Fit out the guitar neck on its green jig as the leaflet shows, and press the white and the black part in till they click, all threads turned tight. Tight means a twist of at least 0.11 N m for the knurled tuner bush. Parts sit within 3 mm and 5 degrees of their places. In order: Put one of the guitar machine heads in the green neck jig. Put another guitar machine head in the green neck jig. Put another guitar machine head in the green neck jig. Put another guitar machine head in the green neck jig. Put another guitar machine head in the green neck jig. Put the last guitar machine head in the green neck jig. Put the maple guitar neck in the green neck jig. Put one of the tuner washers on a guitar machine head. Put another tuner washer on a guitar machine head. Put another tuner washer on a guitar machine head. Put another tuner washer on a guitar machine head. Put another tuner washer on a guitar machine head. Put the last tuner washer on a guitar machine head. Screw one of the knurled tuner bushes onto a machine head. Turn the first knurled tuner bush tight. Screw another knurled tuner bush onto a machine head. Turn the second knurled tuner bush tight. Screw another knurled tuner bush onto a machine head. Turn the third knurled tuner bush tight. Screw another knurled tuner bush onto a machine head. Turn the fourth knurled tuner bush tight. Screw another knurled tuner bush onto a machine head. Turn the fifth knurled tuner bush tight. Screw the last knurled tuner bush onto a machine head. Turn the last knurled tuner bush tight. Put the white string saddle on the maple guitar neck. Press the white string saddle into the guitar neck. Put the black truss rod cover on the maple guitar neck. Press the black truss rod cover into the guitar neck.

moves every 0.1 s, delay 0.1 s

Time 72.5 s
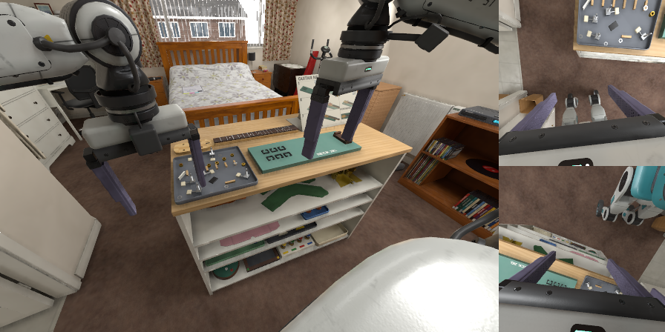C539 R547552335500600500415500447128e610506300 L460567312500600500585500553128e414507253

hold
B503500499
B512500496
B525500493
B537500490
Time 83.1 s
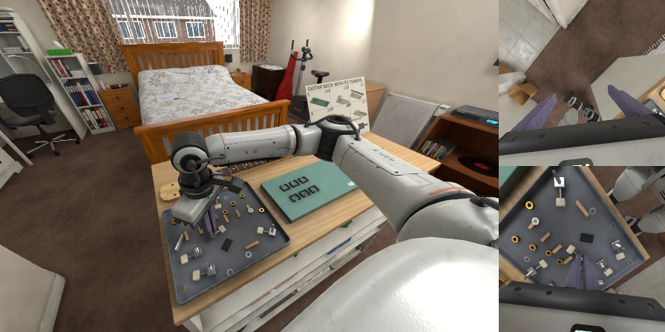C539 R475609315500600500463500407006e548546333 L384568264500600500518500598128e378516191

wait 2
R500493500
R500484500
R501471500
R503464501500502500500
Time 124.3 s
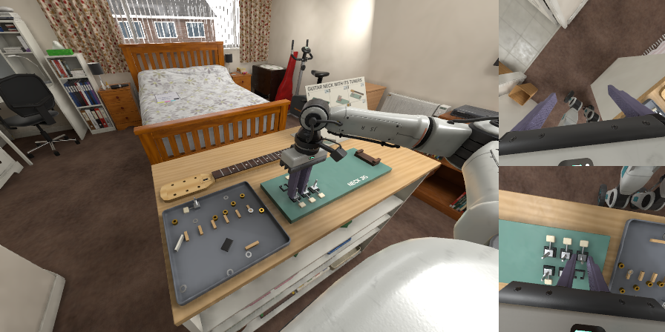C539 R540605347500600500411500454026e607540313 L384568264500600500518500598128e378516191

R500489500
R498480500500501500500
R495474500500503500500
R485478499500508500500e488494511
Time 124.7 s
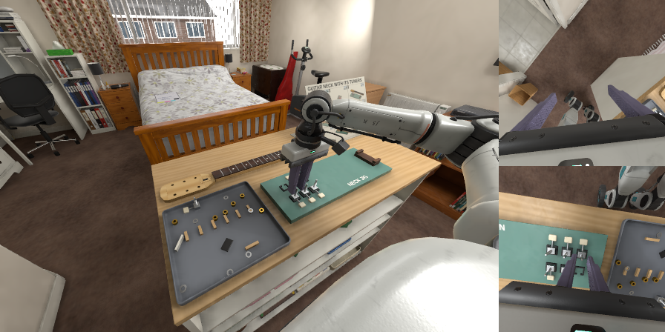C539 R539597347500600500410500456026e606539314 L384568264500600500518500598128e378516191

R469489498500517500500e477496519
R456498497499525500500e466499526
R448500496499529500500e458500527
R445500496500531500500e454499526
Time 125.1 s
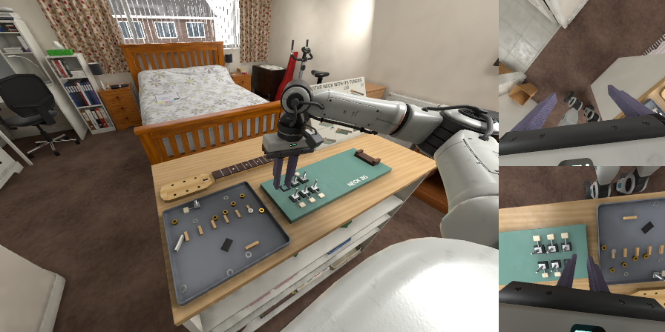C539 R521594346500600499401500487026e592537324 L384568264500600499518500598128e378516191

R444500496501532500500e452499521
R444500496500532501500e450499518
R444500496500532501500e450499513
R445500496500532501500e449498509 Le501500500
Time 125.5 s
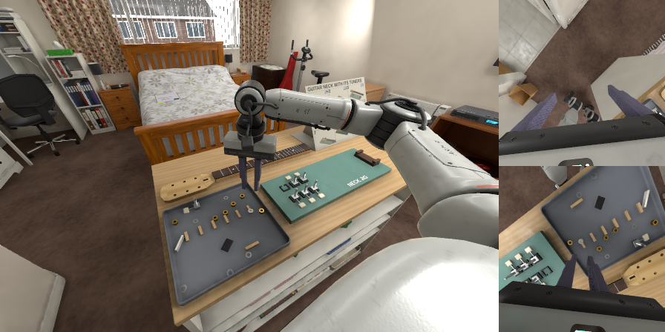C539 R497595344500600499406501535026e570537332 L384568264500600500518500598128e378516191

R444500496501532501500
R444503497501531501500
R445510497500531501500
R450513497500529500500
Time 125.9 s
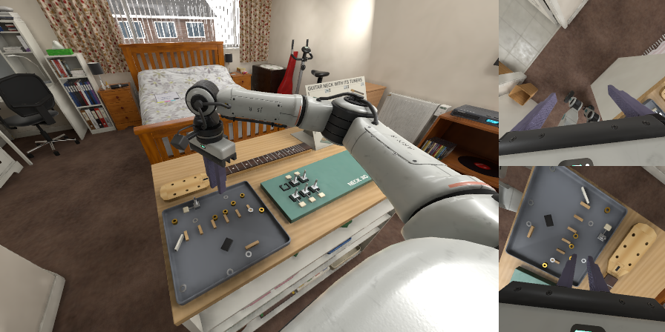C539 R472596343500600500433500574026e546536334 L384567264500600500518500598128e378515191

R458509497501524500500
R471504498501516501500
R487501500500508501500
R497500501500503501500
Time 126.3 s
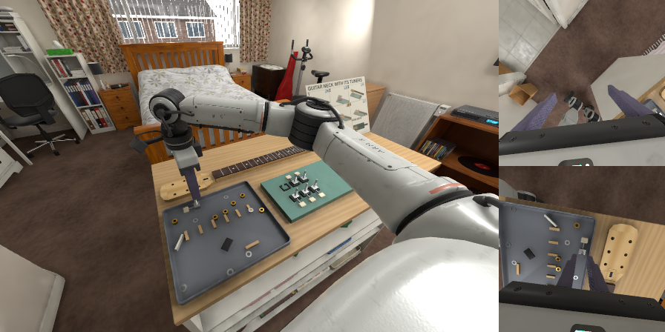C539 R459598342501600500454501589026e533537331 L384567264500600500518500598128e378515191

hold
hold
hold
hold
R500504499500501500500
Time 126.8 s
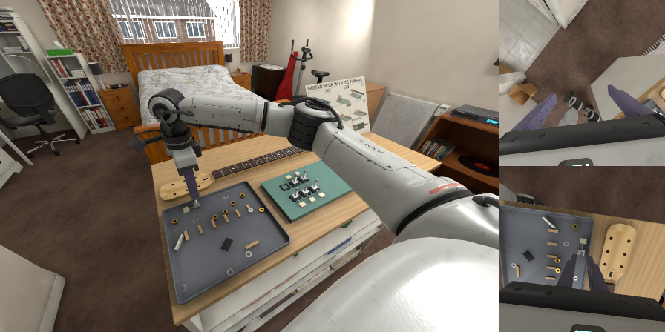C539 R459598342500600500455500589026e533537331 L384567264500600500518500598128e378515191

R500509498500502500500
R500516498500502500500
R500522499500502500500
R500521500
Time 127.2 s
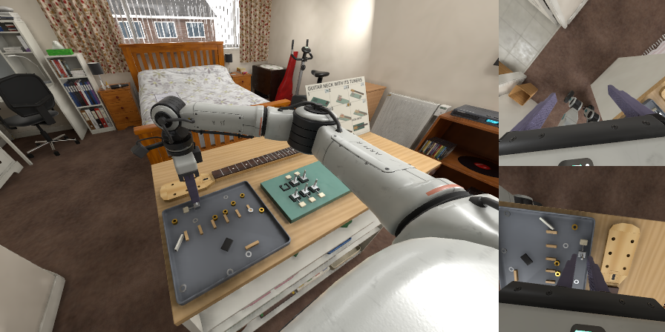C539 R459605342500600500457500590026e533540331 L384567264500600500518500598128e378515191

R499515500500500500474
R499508500
R500504500
hold
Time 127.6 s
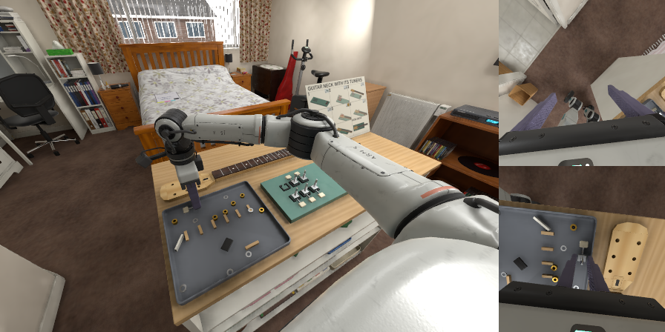C539 R459609342500600500457500590014e533542331 L384567264500600500518500598128e378515191

hold
hold
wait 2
R500492500
R500483500
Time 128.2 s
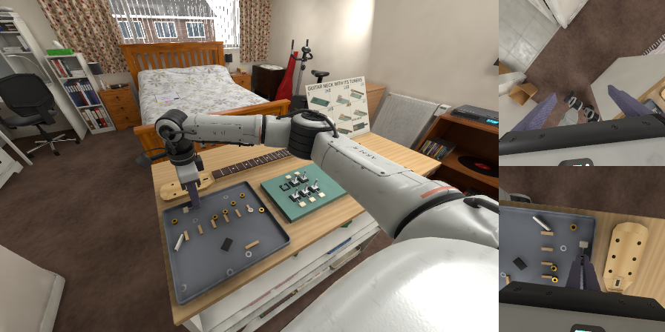C539 R459608342500600500457500590006e533542331 L384567264500600500518500598128e378515191

R501471500
R504465501500502500500
R515472504501509500500
R528485506502517500500
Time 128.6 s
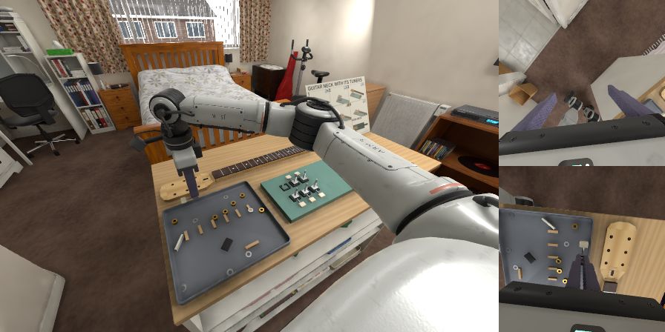C539 R462595342500600501463499593006e536536332 L384567264500600500518500598128e378515191

R542495510502525500500
R551498512502530499500
R554500513502532500500
R555500513503532500500
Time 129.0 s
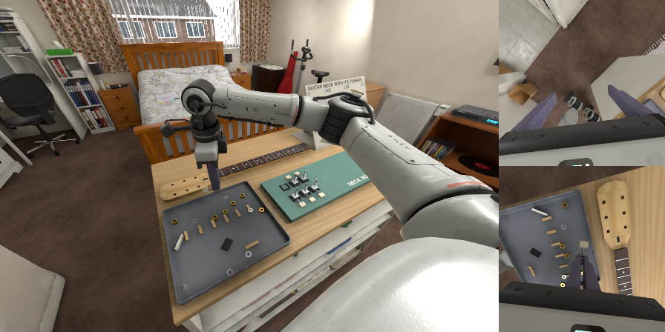C539 R482594347500600505504495600006e556536334 L384567264501600500518500598128e378515191

R555501513503532500500
R555500513503533500500
R554500513503533501500
R554500512503532502500
